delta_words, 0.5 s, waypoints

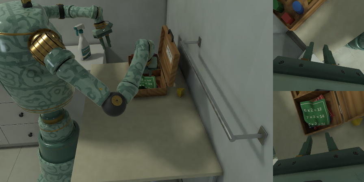R 21 635 979, 1 90 43, 100 0 -3, 40. L -207 632 1309, 20 97 -11, -75 8 -66, 30. Base. Camera 805, -2 60 80, 100 4 0

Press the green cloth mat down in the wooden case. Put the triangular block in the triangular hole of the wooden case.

R left 4 near 37 cw 5 L left 1 tipaway 0 B500492547
